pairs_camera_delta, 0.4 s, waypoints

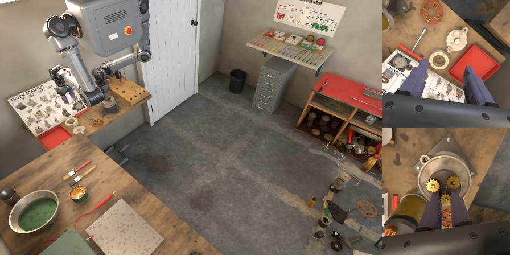R -660 -232 1794, -1 69 72, 97 18 -15, 19. L -810 -189 1552, -1 69 72, -23 70 -68, 60. Base. Camera 1266, 1 -70 -72

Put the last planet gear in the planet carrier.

R: position x=+0 y=+1 z=+1 rotation rx=-0.4 ry=+0.0 rz=+0.0 grip=+15 | L: position x=+0 y=+0 z=+0 | base forward=+0 left=+0 turn_left=+0.0
